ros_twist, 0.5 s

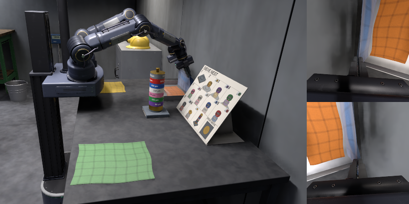R 731 -22 153, 43 0 -90, 90 0 43, 2. L 732 163 153, 43 0 -90, -90 0 -43, 2. Base. Camera 147 -1441 552, 22 90 -37, 97 -22 5

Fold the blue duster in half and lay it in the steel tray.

right_twist: {linear: {x: 0.000, y: 0.000, z: 0.000}, angular: {x: 0.00, y: 0.00, z: 0.00}}
right_gripper: {position: 0.000}
left_twist: {linear: {x: 0.000, y: 0.000, z: 0.000}, angular: {x: 0.00, y: 0.00, z: 0.00}}
left_gripper: {position: 0.000}
cmd_vel: {linear: {x: 0.000, y: 0.000}, angular: {z: 0.000}}
